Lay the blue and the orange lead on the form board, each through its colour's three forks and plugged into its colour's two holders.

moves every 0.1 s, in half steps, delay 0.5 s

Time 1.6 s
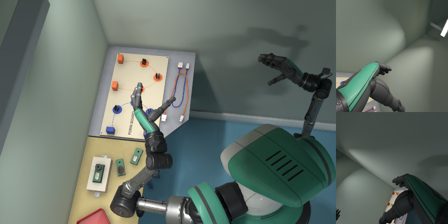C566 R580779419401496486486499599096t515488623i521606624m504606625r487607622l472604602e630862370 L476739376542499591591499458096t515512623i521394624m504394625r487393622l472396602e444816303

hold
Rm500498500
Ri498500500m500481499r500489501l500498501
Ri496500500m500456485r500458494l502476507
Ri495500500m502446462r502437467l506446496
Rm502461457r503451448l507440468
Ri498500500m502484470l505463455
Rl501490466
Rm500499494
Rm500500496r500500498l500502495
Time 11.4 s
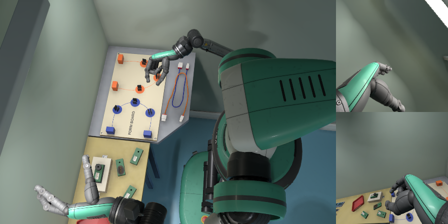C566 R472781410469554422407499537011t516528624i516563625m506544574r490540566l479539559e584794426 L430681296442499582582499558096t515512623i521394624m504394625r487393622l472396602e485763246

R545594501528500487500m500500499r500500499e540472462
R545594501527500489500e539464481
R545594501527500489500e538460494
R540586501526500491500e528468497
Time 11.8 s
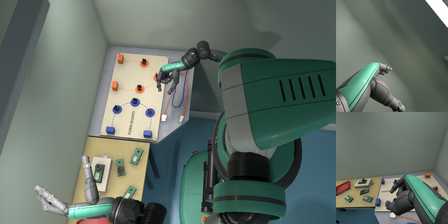C566 R482802411474571434407499537013t515527624i515566625m506543575r490540567l479539560e597790417 L430681295442499582582499558096t515512623i521394624m504394625r487393622l472396602e485763246

R535574502522500493500e519472503
R524554500514500493500e512484501
R516532498508500496500e504496493
R507514500504500498500e503500492
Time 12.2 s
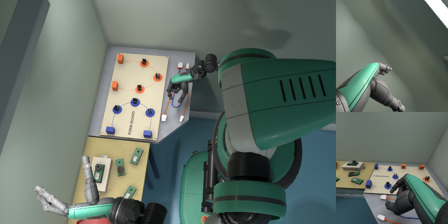C566 R492824412480585450407500537013t515527624i515566625m506544574r490540566l479539560e606783409 L430681295442499582582499558096t515512623i521394624m504394625r487393622l472396602e485763246

Re501502496
hold
hold
hold
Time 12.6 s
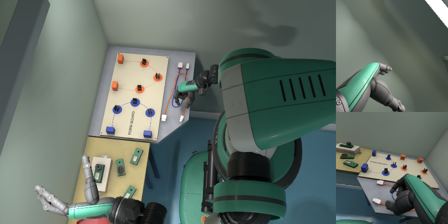C566 R499838413485591462407500537013t515527624i515566625m506544574r490540566l479539560e611777410 L430681296442499582582499558096t515512623i521394624m504394625r487393622l472396602e485763246

hold
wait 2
R498498496497502501500
R494494491489508502500e499500502
R491492484479512503500e499500504
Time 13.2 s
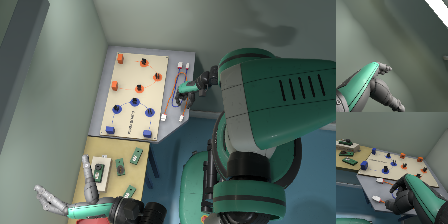C566 R500840413486592463407500537013t515527624i515566625m506544574r490540566l479539560e611777408 L430681295442499582582499558096t515512623i521394624m504394625r487393622l472396602e485763246

R487488479471518504500e499500502
R482484476462522503500e497504501
R480478472453526502500e496504502
R477474470445532504500e498502503
R474468470436536502500e497502501
R472464474428540500500e497504501
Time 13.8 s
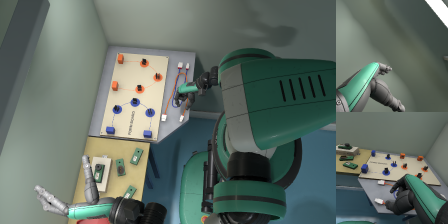C566 R499838411483588457409502541013t515527624i515566625m506544574r490540566l479539560e611778409 L430681295442499582582499558096t515512623i521394624m504394625r487393622l472396602e485763246

R470460480420544497500e496504502
R468458486411544496500e496506502
R467454495405546494500e495506504
R468456505399548489500e495506504
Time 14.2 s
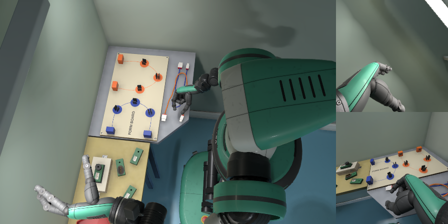C566 R494833404469569434419517556013t515527624i515566625m506544574r490540566l479539560e610778409 L430681295442499582582499558096t515512623i521394624m504394625r487393622l472396602e485763246

R469462513391548487500e496506502
R473468523385548485500e494506501
R475478529379546483500e494506501
R479490534374544480500e493508503
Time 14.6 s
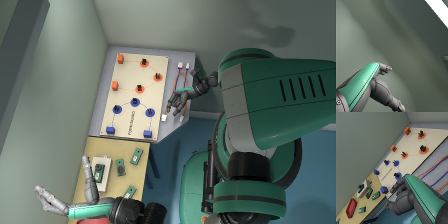C566 R485821398442516420441559555013t515527624i515566625m506544574r490540566l479539560e609780409 L430681295442499582582499558096t515512623i521394624m504394625r487393622l472396602e485763246

R483502537370542478500e494508501
R486512534368542478500e494508501
R491524530366540477500
R496536524366538477500
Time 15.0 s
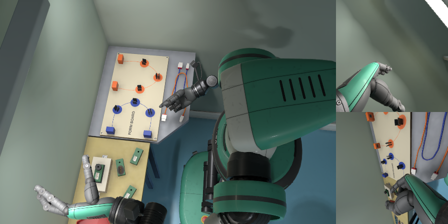C566 R478812402419472448459590515013t515527624i515566625m506544574r490540566l479539560e608781410 L430681295442499582582499558096t515512623i521394624m504394625r487393622l472396602e485763246

R499540516365536479500
R501544506365536479500
R504546498366536480500
R507546497369538479500
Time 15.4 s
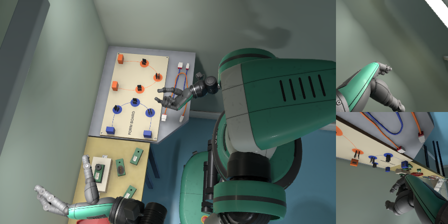C566 R474812413407466513465573441013t515527624i515566625m506544574r490540566l479539560e607782410 L430681295442499582582499558096t515512623i521394624m504394625r487393622l472396602e485763246

R514540515383544477500
R525534531406546471500
R534530535423546467500
R539528524433542467500e513488495
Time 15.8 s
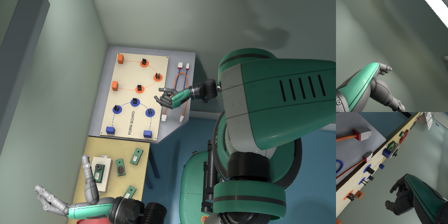C566 R474823418415518550449498414013t515527624i515566625m506544574r490540566l479539560e605784411 L430681295442499582582499558096t515512623i521394624m504394625r487393622l472396602e485763246

R541524511436536469500e511488491
R541520496441532470500e512488493
R538514487446528473500e509488497
R535508480452522475500e509490497
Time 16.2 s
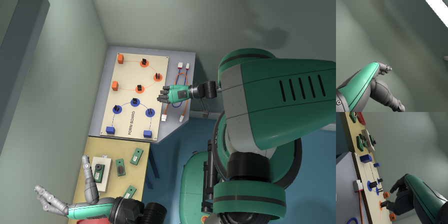C566 R478834420438570534422450461013t515527624i515566625m506544574r490540566l479539560e606783412 L430681295442499582582499558096t515512623i521394624m504394625r487393622l472396602e485763246

R533504476455518477500e508490498
R527500477462514481500e507492500
R525498478468512483500e504494501
R519496479474508485500e504496501
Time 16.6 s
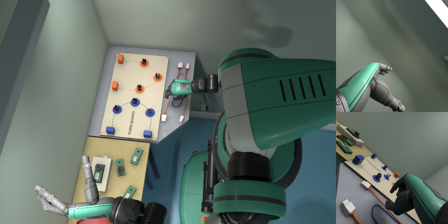C566 R488841422464593507407463508013t515527624i515566625m506544574r490540566l479539560e608780411 L430681295442499582582499558096t515512623i521394624m504394625r487393622l472396602e485763246

R513496485481506489500
R509496490487504494500
R506498494493502496500
hold
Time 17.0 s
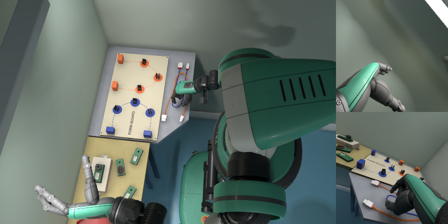C566 R495842416479595478406486531013t515527624i515566625m506544574r490540566l479539560e610778411 L430681295442499582582499558096t515512623i521394624m504394625r487393622l472396602e485763246

hold
R498506492
R498512482500498500500
R497522469
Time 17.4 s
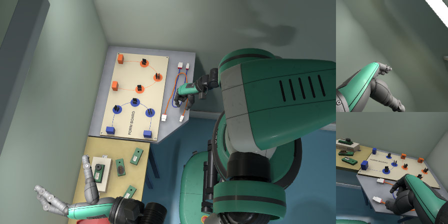C566 R499841412485592464407499537013t515527624i515566625m506544574r490540566l479539560e611777410 L430681295442499582582499558096t515512623i521394624m504394625r487393622l472396602e485763246

R499530463501498503500
R499532470
R498530484
R499526494
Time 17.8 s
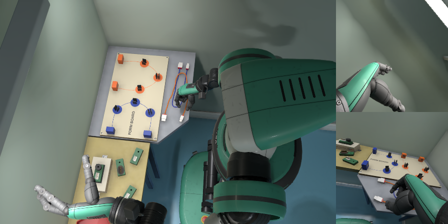C566 R499842411486592464407500537013t515527624i515566625m506544574r490540566l479539560e611778410 L430681296442499582582499558096t515512623i521394624m504394625r487393622l472396602e485763246

R501520498
R500512500
R500504500
hold
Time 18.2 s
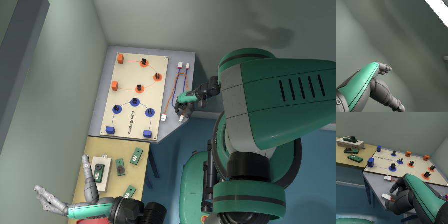C566 R499848404485592464407499536013t515527624i515566625m506544574r490540566l479539560e610780406 L430681295442499582582499558096t515512623i521394624m504394625r487393622l472396602e485763246

hold
Rt499500500
hold
hold
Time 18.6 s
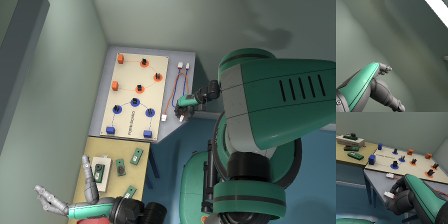C566 R499852404485592464407499536013t515527624i515566625m506544574r490540566l479539560e609782405 L430681296442499582582499558096t515512623i521394624m504394625r487393622l472396602e485763246

R499502504t499505500i500495500
R498502506
Rt499505500i500495500
R498502503t499505500i501495500
Rt499505500i501495500
Rt499506500i501495500
R500500500t499503499i500498499
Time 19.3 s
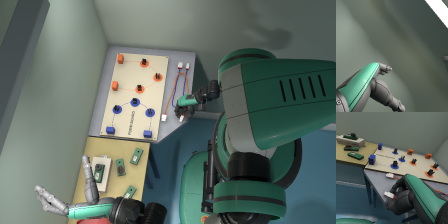C566 R499852404485592464407499536012t516527624i515565625m506544574r490540566l479539560e609782406 L430681295442499582582499558096t515512623i521394624m504394625r487393622l472396602e485763246

R500492500t500515495i502487495m500500499r500500499l500500499
R499480502t501526489i504476488m500500497r500500497l500500497
R496462507500504500500t502521492i504480492
R491452513500508500500t502515495i502485494m500500497r500500497l501500497e503494499
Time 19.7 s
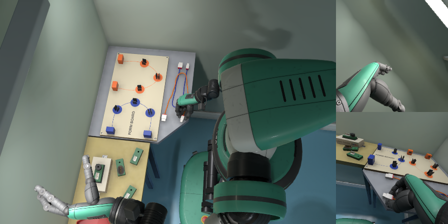C566 R498852404485592464407499536005t516531625i516559626m506543574r490540566l479539560e608782406 L430681295442499582582499558096t515512623i521394624m504394625r487393622l472396602e485763246

R474460531500518500500m500500497r500500497e491508506
R457472546500528500500t505513495i496484493m500500497r500500497l501501498e476528508
R449476555500536500500i500484494m500500497r500500497l500500498e466536508
R448478556501536498500e459540511
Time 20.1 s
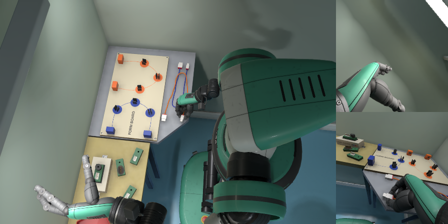C566 R498850405485592464407499536001t516534624i517557625m506544573r490540565l479539558e609781406 L430681296442499582582499558096t515512623i521394624m504394625r487393622l472396602e485763246

R446478555501536498500t502515495i502486495m500500497r500501497l500500498e452542506
R449480555500536500500m500500497l500501498e448542509
R451480559500538500500t501517495i503484494m500500497e447538510
R456484565501538498500t501515495i503486494m500501498r499501499l500501499e444540501
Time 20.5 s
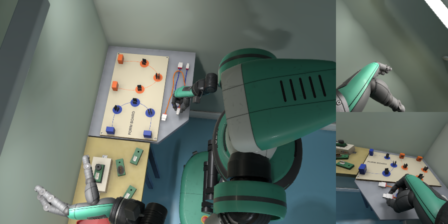C566 R493841411481592466412499548002t515534624i517557625m506544569r490540561l479539555e607784406 L431681295442499582582499558096t515512623i521394624m504394625r487393622l472396602e485763246

R465488570503536499500t501517494i503484493m500501498l500501499
R473494576502536501500r500501499e451528501
R482498584500536500500r500501499l500501499e456520511
R489502591501536498500t501515495i502485494r500502499e456520509
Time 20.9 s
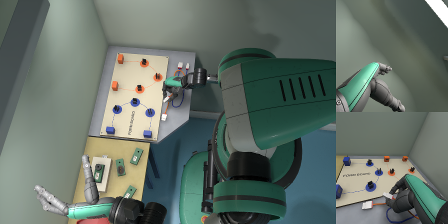C566 R481837423472592472429500570002t517534624i516557625m506544565r490540558l479540553e597792409 L430681295442499582582499558096t515512623i521394624m504394625r487393622l472396602e485763246

R491502593501536498500t501516495i503484494e453518505
R492504591500536500500t501520493i503480492e451518505
R491504593502536501500t502523491i504477490e447516510
R491504593503536499500t502526489i505474488e442514514
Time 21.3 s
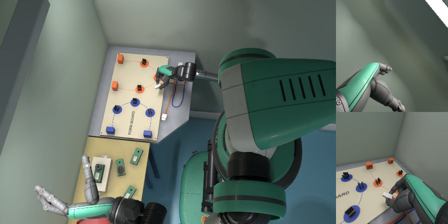C566 R473834439466592481451500587002t517534624i516557625m506545563r490541557l478541551e585800409 L430681295442499582582499558096t515512623i521394624m504394625r487393622l472396602e485763246

R482504587501536498500t502529487i506472485e432510515
R470506576501536498500t503532485i506469483e422508515
R447510546503530499500e416506511
R428514514503524499500e411502503
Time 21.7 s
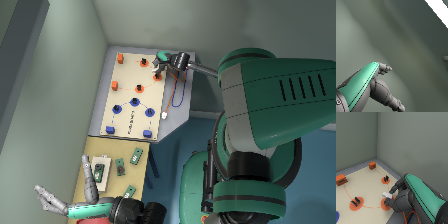C566 R470834460462592490477501597002t517534624i516557625m506545563r490543556l478542551e575804411 L430681296442499582582499558096t515512623i521394624m504394625r487393622l472396602e485763246

R423514489503518499500
R428512478503512499500
R447508481500506500500t502528487i506472485
R469504489500504500500t501520492i504479491
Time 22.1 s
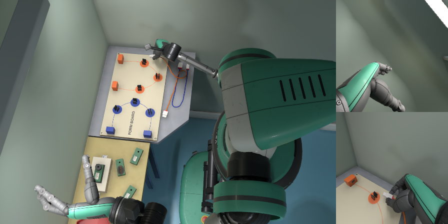C566 R465836481461592502507500600001t517535624i516557625m506545562r490543556l478542551e556806415 L430681296442499582582499558096t515512623i521394624m504394625r487393622l472396602e485763246

R486502495t500514495i503485494m500501499r500501499
hold
hold
Rm500500501
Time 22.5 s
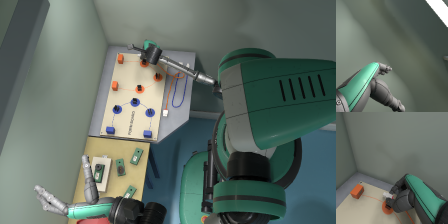C566 R450839479462592508519499598001t517535624i516557625m506545562r490543556l478542551e540806414 L430681295442499582582499558096t515512623i521394624m504394625r487393622l472396602e485763246

hold
hold
hold
R500506500503502495500
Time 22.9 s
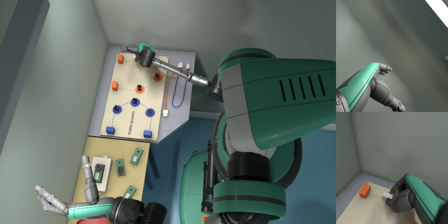C566 R447840478462592508520500598003t517534624i516557625m506546562r490544555l478542551e538805413 L430681296442499582582499558096t515512623i521394624m504394625r487393622l472396602e485763246

R502512501507506490500
R502518501
R500522500
R500528500
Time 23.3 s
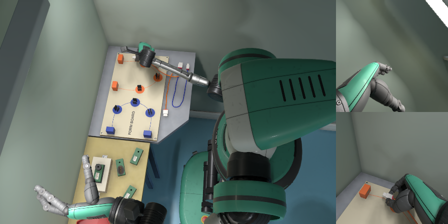C566 R447840478462592508520500598003t517534624i517557625m506546563r490544555l478542551e538805413 L430681295442499582582499558096t515512623i521394624m504394625r487393622l472396602e485763246

R499526502
R493514503503496499500
R484500506502494501500
R474492507500492500500
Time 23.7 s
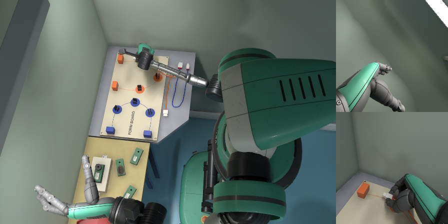C566 R447843479466593512523496597003t517534624i517557625m506546563r490544555l478542551e536805413 L430681295442499582582499558096t515512623i521394624m504394625r487393622l472396602e485763246

R466488504500490500500
R464490503500492500500
R467492502500494500500
R473494501
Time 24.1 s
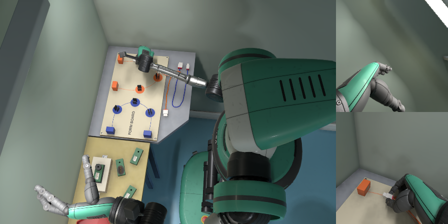C566 R446847479466593512521495598003t517534624i517557625m506546563r490544555l478542551e536805413 L430681296442499582582499558096t515512623i521394624m504394625r487393622l472396602e485763246

R480496501
R490498500
hold
hold
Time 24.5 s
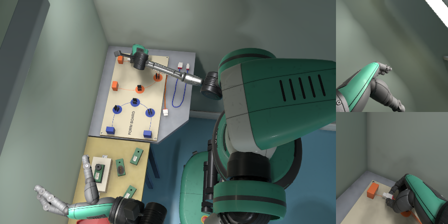C566 R439846480466593510515495599003t517534624i517557625m506546563r490544555l478542551e531803415 L430681295442499582582499558096t515512623i521394624m504394625r487393622l472396602e485763246

hold
hold
hold
hold
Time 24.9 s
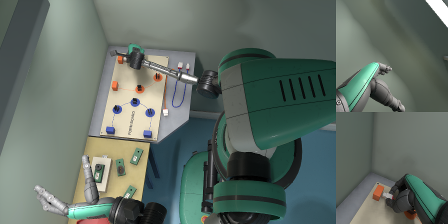C566 R435845480466593510514495599003t517534624i517557625m506546563r490544555l478542551e527802416 L430681295442499582582499558096t515512623i521394624m504394625r487393622l472396602e485763246

R498500499500504500500t502514496r500499500
R498500499500506500500
R498498499500508500500
R496498499500508500500
R490500500500506500500
R487500501
R490500500
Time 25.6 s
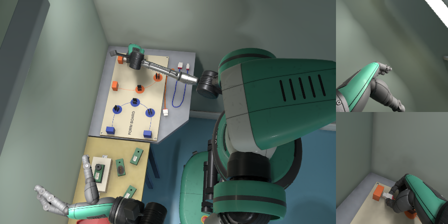C566 R435845480466593510516495599003t517533624i517557625m506546563r490543555l478542551e527802416 L430681296442499582582499558096t515512623i521394624m504394625r487393622l472396602e485763246

Rt502517494i502483493
Rt504520493i503480492
Rt504523491i504477490
R496500499t504526490i502473487
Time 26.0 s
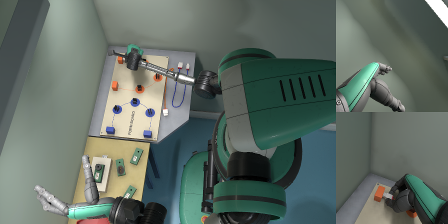C566 R434845480466593512521495598003t517533624i517557625m506546563r490543555l478542551e524801415 L430681295442499582582499558096t515512623i521394624m504394625r487393622l472396602e485763246

Rt504527488i501469483
Rt506531486i506468482
hold
hold
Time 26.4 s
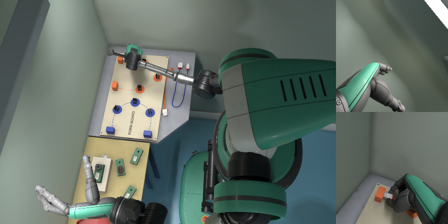C566 R434845480466593512521495598002t517535624i522558626m506546563r490543555l478542551e523800415 L431681296442499582582499558096t515512623i521394624m504394625r487393622l472396602e485763246

hold
R493500500500514500500t505534483i507467481
R487498498500528500500t506535482
R481498497500528500500i508466480
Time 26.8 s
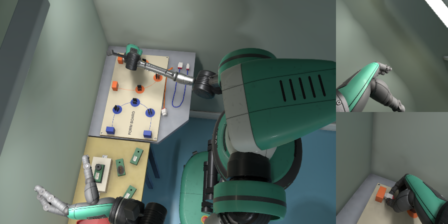C566 R433845480466593512521495598002t516534624i516557625m506546563r490543555l478542551e523800415 L430681295442499582582499558096t515512623i521394624m504394625r487393622l472396602e485763246

R477498499500522500500
R475498498502514501500e468478508
R479500495502508501500e481484511
R483500496t511531485
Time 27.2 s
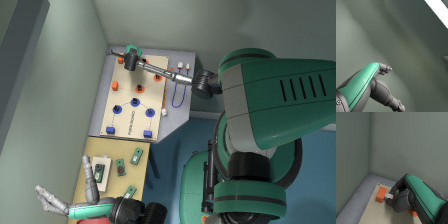C566 R433845480467593514528496596002t515535624i516557625m506546563r490543555l478542551e521799415 L431681295442499582582499558096t515512623i521394624m504394625r487393622l472396602e485763246

hold
R487498501499496502500
R488498507499492502500t513531485
R496500507499482502500
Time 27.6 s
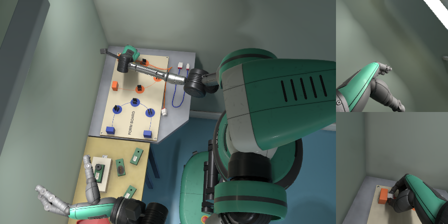C566 R431845480470594519542495591000t512537623i516559626m506546563r490543555l478542551e514795414 L431681296442499582582499558096t515512623i521394624m504394625r487393622l472396602e485763246

R502500504501472503500
R503500502502470501500
R502500501500476500500
R500500500
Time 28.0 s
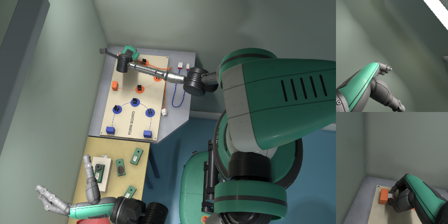C566 R431845480470594518541495591000t511537623i516559626m506546563r490543555l478542551e513794415 L431681295442499582582499558096t515512623i521394624m504394625r487393622l472396602e485763246

hold
hold
hold
hold
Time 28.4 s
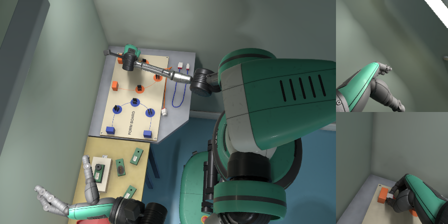C566 R431845480467594513524495597001t515536624i516558625m506546563r490543555l478542551e520798416 L430681295442499582582499558096t515512623i521394624m504394625r487393622l472396602e485763246

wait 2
Rt504518493i503481492
Rt500501500i500499500
Rt500499500i500501500
Rt501499500i500501500
Rt501499499i500501499
Rt501498500i500502500
Rt500494500i499507500m500498503r500499504l500499503
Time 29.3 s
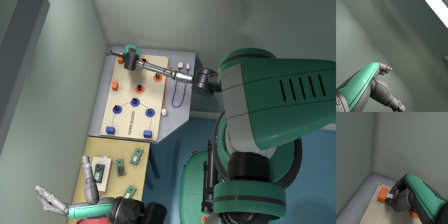C566 R432845480467594512521495598002t516535624i516558625m506546563r490543555l478542551e522799417 L430681295442499582582499558096t515512623i521394624m504394625r487393622l472396602e485763246

Rt499495500m500499503
Ri500504500m500500505r500498507l501498506
Rt499499500m500500504r500499503l501499503
Rm500497505r500500502l500500503
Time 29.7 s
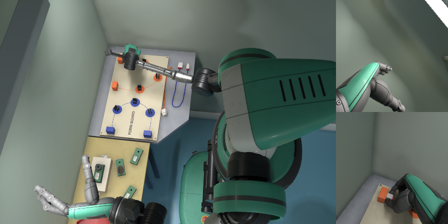C566 R431845480467594512521495598006t516532624i516560625m506546563r490543555l478542551e522799417 L430681295442499582582499558096t515512623i521394624m504394625r487393622l472396602e485763246

Rm500498504r500500502l500500502
Rm500500505
Rr500500502
Rr500500502l500500501
